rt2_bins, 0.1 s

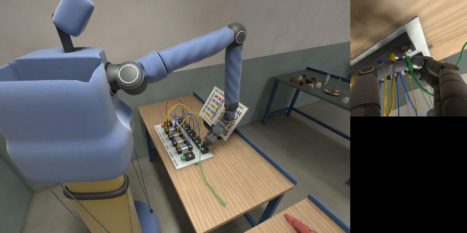R 230 -661 949, -14 59 -79, -95 14 27, 5, tips 0 -16 159, 15 13 161, -15 10 160. Base. Camera -715 -431 1847, 82 -1 -57, -3 -100 -2

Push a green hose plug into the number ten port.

0 128 129 127 131 130 124 253 128 128 128 128 128 128 128 128 128 128 128 128
